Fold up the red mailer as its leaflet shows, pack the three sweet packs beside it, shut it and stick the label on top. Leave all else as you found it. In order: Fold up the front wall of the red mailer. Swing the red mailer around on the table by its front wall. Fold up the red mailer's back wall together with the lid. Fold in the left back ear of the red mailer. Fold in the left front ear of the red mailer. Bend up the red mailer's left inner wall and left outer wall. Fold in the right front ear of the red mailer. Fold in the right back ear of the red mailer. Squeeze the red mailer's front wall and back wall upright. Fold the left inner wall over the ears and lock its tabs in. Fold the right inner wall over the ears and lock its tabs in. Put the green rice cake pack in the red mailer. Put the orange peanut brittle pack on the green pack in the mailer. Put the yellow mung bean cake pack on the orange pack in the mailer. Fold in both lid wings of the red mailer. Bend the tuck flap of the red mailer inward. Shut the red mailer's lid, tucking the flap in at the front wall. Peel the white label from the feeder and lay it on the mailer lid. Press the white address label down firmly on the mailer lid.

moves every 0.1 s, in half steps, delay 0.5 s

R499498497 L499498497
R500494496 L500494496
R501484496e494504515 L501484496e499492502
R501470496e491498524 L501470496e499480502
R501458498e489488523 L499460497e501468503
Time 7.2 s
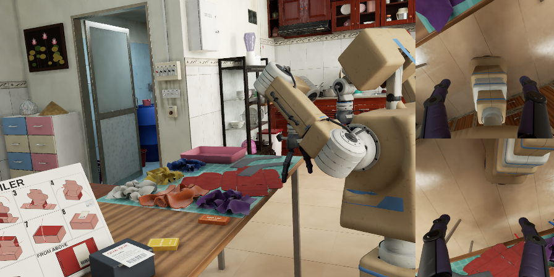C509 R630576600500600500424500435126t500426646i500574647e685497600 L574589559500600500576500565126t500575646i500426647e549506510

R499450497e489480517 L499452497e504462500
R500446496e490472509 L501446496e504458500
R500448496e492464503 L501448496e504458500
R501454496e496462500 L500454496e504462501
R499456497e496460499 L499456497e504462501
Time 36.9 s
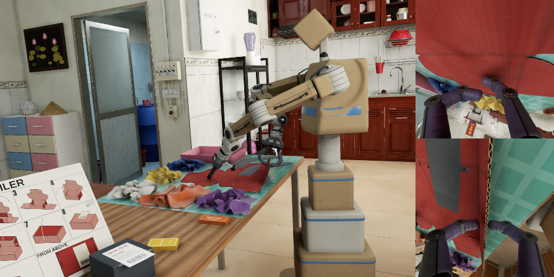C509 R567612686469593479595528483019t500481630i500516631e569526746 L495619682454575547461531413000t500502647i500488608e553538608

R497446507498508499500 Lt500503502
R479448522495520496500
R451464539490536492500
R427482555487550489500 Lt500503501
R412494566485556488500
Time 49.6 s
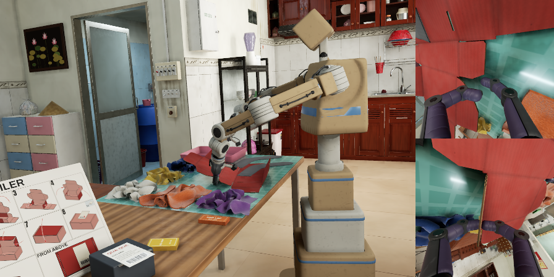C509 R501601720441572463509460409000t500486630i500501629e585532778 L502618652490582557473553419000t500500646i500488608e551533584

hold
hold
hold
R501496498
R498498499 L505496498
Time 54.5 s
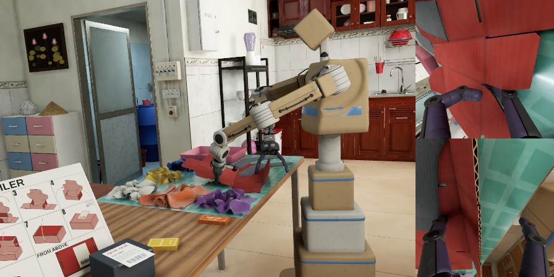C509 R571619689499597475598496481126t500423645i500574646e573530756 L504618665494573568472565429000t500500646i500488608e553539594

Rt500504502 L517462496523506502500
Rt500504502 L528462494525506503500t500499500
L535468492524508509500
Rt500505502 L538476491525508518500t500497499
L540482492521506530500
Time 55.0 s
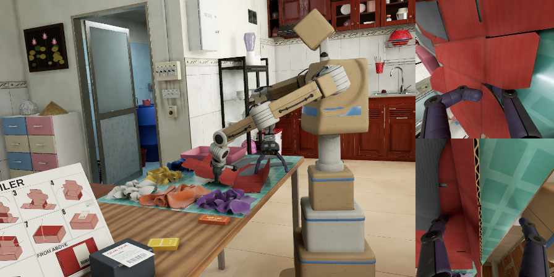C509 R571619689498597475598497481126t500424645i500574646e573530756 L505617665495571570472566431000t500500646i500488608e553539592

L542486493515504538500
L543486495512502541500t500496498e536518445
L545488496509502542500
L543492495507502542500t500496498
L543498495507500542500t500496498
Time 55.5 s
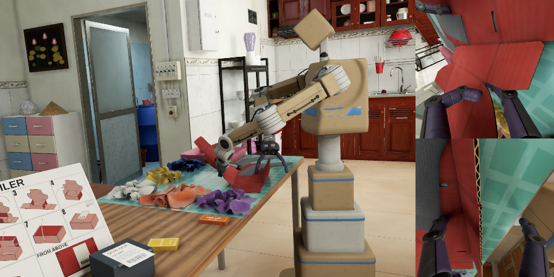C509 R571619689498597475598497481126t500425646i500574646e573530756 L511608663493553585460576449000t500502647i500488608e559544573

L543502495509500542500
L545506496507500542500
L545512494506500534500t500497498
L547518495505500526500
L545522496504500519500i500501500
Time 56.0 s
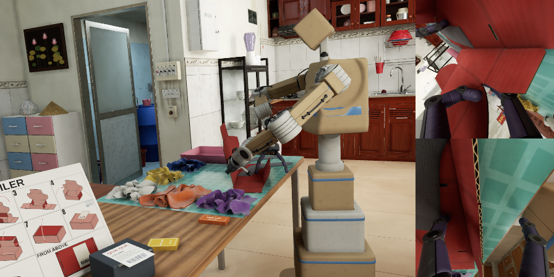C509 R571619689498597475598497481126t500425646i500574646e573530756 L520605661477540589433560456000t500500647i500488608e569549560

L536522497501500513500
L506506500498502499500t500498499
L474488505496502483500
L454482508495500468500
Rt500505502 L449484510493500458500
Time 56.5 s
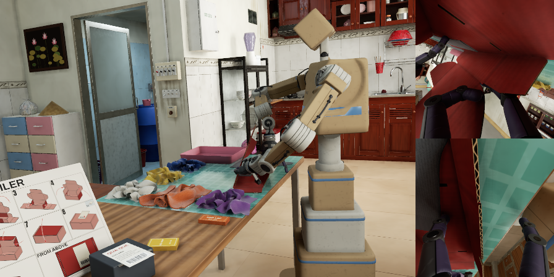C509 R571619689498597475598497481126t500425646i500574646e573530756 L530606660467526591419541459000t500499646i500488608e576555557

L446492511491500447500
L446500511489500440500
L446506511487500439500t500501500
L447510509485500438500
L452512501483496450500t500501501
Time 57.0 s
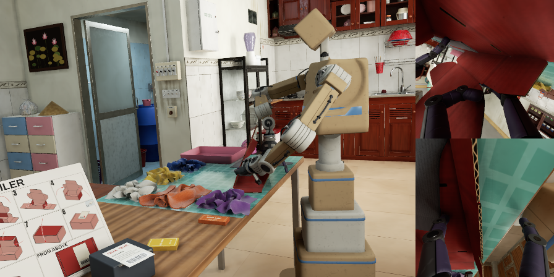C509 R571619689498597475598497481126t500425646i500574646e573530756 L528606660469529591421545459000t500498645i500489608e575553557

L459516488477494465500t500501501
L480524469469492481500
L498530454464490494500
L513532451463490501500
L516528455465492501500e496478483
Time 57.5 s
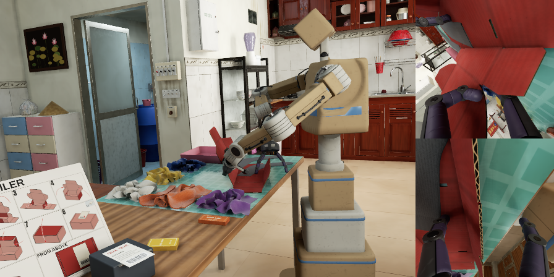C509 R571619689498597475598497481126t500425646i500574646e573529756 L512608663492550586458577452000t500499645i500489608e558544575

L513518473477496499500
hold
hold
L507504503499500502500i500499502
hold
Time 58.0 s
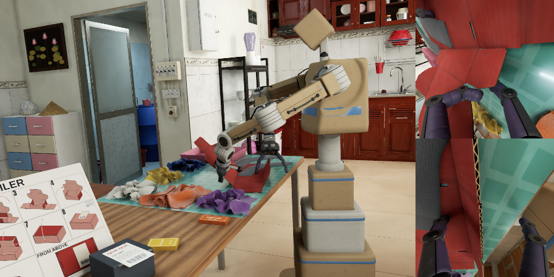C509 R571619689498597475598497481126t500425646i500574646e573530756 L509616653492573568471564429000t500500646i500489608e555538575

hold
L525494497500500489500i500499503
L540484492500498478500
L544474491506498479500i500500502
L545472496510500485500i500501499
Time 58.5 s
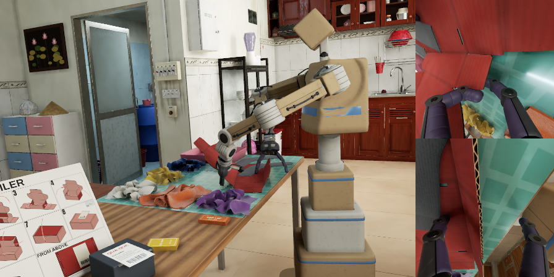C509 R571619689498597475598497481126t500425646i500574646e573530756 L510618650491577563472559424000t500500646i500489607e555536575

L549474506505502491500
Rt500505502 L549476517499502497500
L546480531485500501500
L540484541473498502500
L527490551466498506500
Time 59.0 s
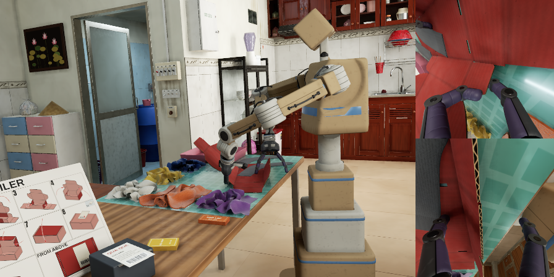C509 R571619689498597475598497481126t500425646i500574646e573530756 L517614648500577564481563425000t500500646i500488610e556535570

L517496556464496505500
L505502558466496504500t500499499
L493506555473498504500
L483510549476498506500t500498499
L482508540479498505500
